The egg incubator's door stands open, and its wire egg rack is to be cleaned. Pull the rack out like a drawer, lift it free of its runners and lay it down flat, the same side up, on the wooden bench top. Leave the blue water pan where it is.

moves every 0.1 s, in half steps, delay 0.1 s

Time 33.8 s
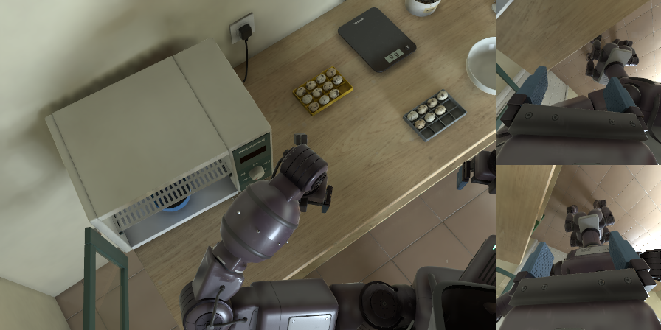C566 R610761349500600499598499482094e695733349 L510760343499600501598501482094e461756286

hold
R499496498 L500498497
R499486496e495504504 L498488491504500499500e498492488
R499474493503500500500e493502503 L495470478509500498500e496482473
R498464491e492490493 L493450462513500497500e493474459
R498456491502500499500e492478483 L491436448516500497500e491470451
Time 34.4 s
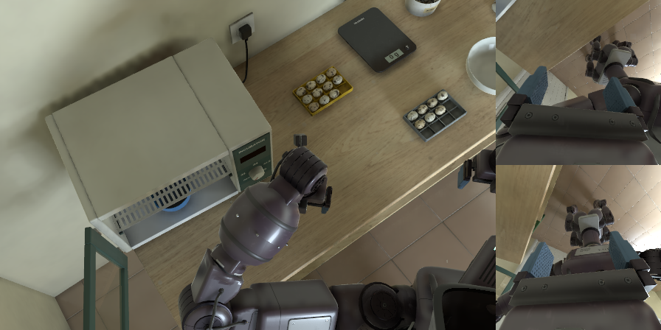C566 R610758349500600500598500482094e694733350 L509757341500600504598501482094e461755283

R499452496502500499500e492474478 L491424441517500496500e490468444
R500446497e491472476 L489414432520500496500e491470441
R502448499e493470475 L489418432520500496500e492472445
R500454500e496466473 L489432439516500497500e491474451
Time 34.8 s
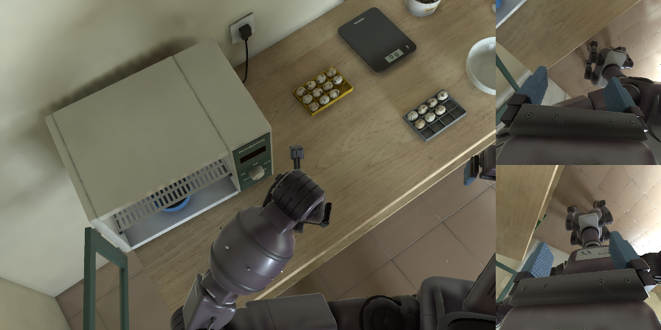C566 R610747347501600501598499482094e692728345 L507741328503599517598500482094e459748271

R500462500e496468473 L490444452513500497500e490472456
R501458502e495466471 L491440451513500497500e492470455
R500458500e495464471 L493440449513500497500e492470455
R500458500e496464473 L490440446514500499500e492472458
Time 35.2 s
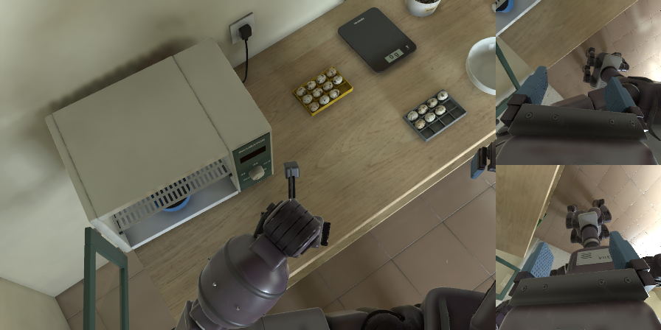C566 R610738347501600501598499482094e691721339 L505727317505596528598500482094e457742261

R501462502e494466474 L491446453512500498500e491472461
R501460504e496464475 L490444456512500498500e493470462
R503460503e494466477 L493446459512500498500e494470464
R501462502e494466479 L494450461512500498500e494470467
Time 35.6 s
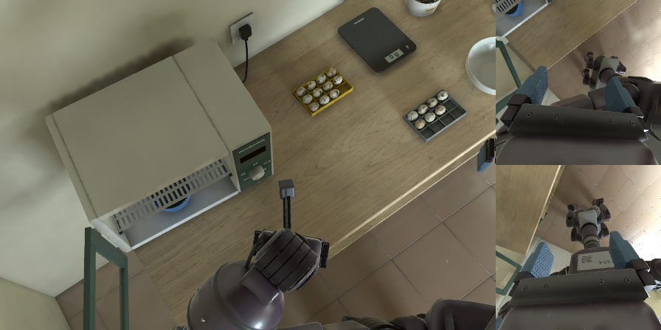C566 R610729347501600501598499482094e690713334 L503715306506593537598500482094e455736253

R500462503e494464479 L494450464509500498500e493468469
R499460506e493464482 L494446464509500498500e495466471
R501460504e495466484 L492446465509500498500e496466475
R503460503497500500500e494466487 L495450468509500498500e494466477
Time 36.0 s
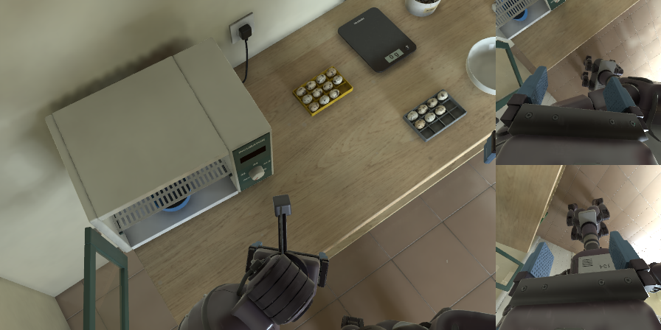C566 R610720348501600501598500482094e689705329 L501703298508590544598501482094e454729246

R503460503e494462487 L496450473507500499500e495464478
R500462503e496464488 L495452478504500499500e496462480
R501464504e497468493 L495454481504500499500e497462484
R501460504e495466494 L497452484504500499500e497460487
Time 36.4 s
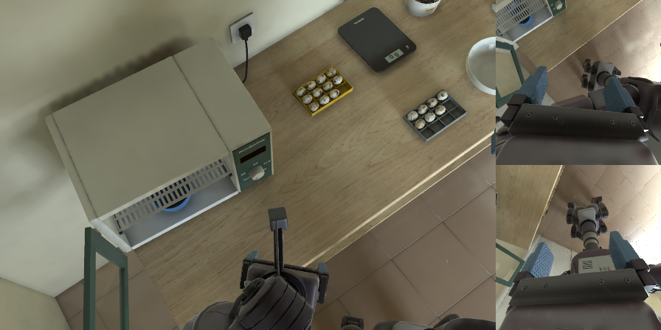C566 R610712348501600500598499482094e688698327 L500693292508587548598501482094e453722241

R501460504e496466495 L499452486504500499500e498458488
R500462503498502501500e496468498 L498456488e498460488
R501470502e498472501 L499464493e498464488
R501476502e500478503 L500472497e498472488
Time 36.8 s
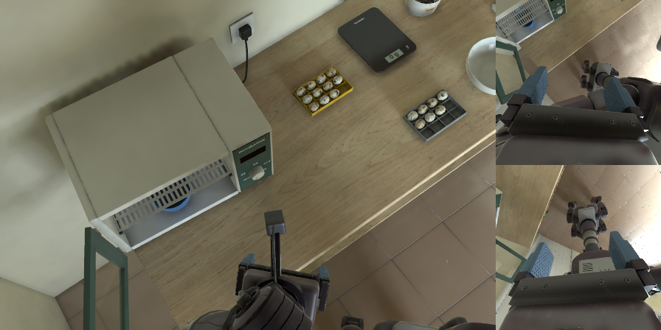C566 R610703349500600499598499482094e687691326 L500683289509586551598500482094e452713239

R501486502e498490504 L500484500e499484493
Re498500504
L500498500502500499500
L500498500
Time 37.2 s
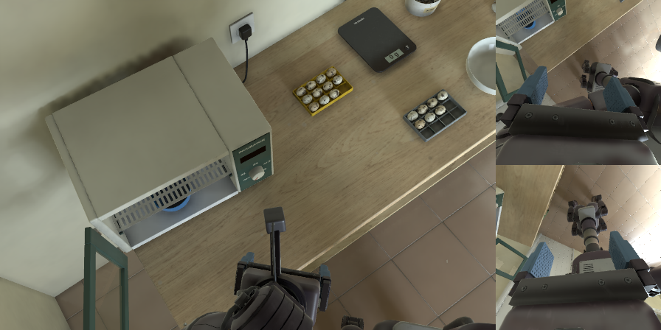C566 R610700349500600499598500481094e687689326 L500679288509586551598500482094e452709237

hold
hold
L492508506501502504500
L481522515502504506500e495524504
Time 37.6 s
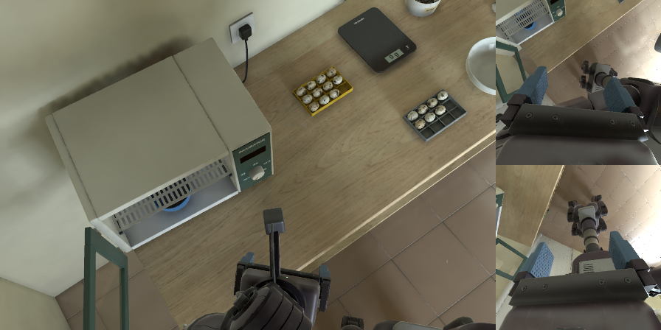C566 R610700349500600499598500481094e687689326 L500679288510585551598500482094e452709237

L467540526504506512500e491546508
R498500501 L456556538505508516500e490560510
L449570549505510519500e493568495
L446578554505510522500
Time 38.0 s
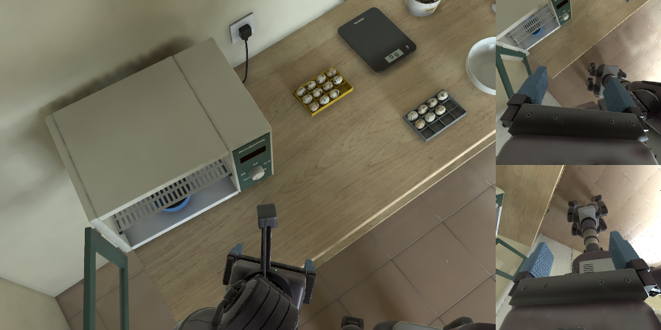C566 R610700349500600499598500481094e687689326 L493687294505585553597508478094e451718238

L443584556506506523500
L444584558503504523500
L448584563503500523500
L452586565503496523500
